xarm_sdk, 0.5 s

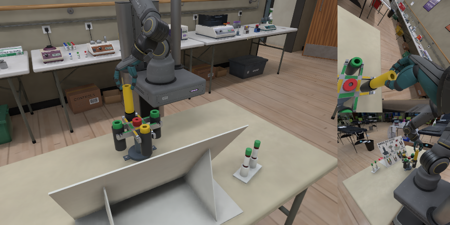R 246 -233 248, -1 -1 -100, -61 -79 1, 25, tips 12 21 104, 18 58 105, 3 59 105. Base. Camera 928 -457 542, -75 43 -49, 50 86 -1
arm.set_servo_cartesian([246.5, -232.7, 248.4, 179.2, 0.3, -37.7])
arm.set_gripper_position(259)
arm.move_thumb(12.1, 21.2, 104.2)
arm.move_index(18.4, 57.7, 104.9)
arm.move_middle(3.3, 58.9, 105.0)
base.move(0.0, 0.0, 0.0)

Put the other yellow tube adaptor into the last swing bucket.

arm.set_servo_cartesian([246.0, -232.2, 196.7, 178.9, 0.4, -37.7])
arm.set_gripper_position(101)
arm.move_thumb(14.1, 36.2, 100.2)
arm.move_index(17.7, 48.6, 102.1)
arm.move_middle(3.2, 53.5, 103.0)
base.move(0.1, 0.0, 0.0)
